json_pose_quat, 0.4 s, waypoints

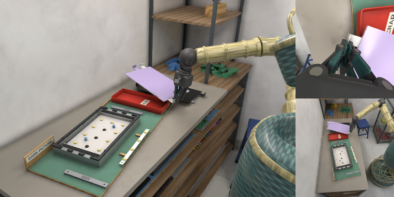R 656 -421 88, 18 -4 -98, 96 -23 18, 2. Camera 29 712 741, 52 -72 -46, -80 -59 1
{"arm": {"position": [0.656, -0.421, 0.088], "rotation": [0.071, 0.783, 0.616, 0.058], "gripper": 0.002}}

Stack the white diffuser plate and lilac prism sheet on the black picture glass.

{"arm": {"position": [0.624, -0.569, 0.084], "rotation": [0.067, 0.699, 0.709, 0.068], "gripper": 0.000}}
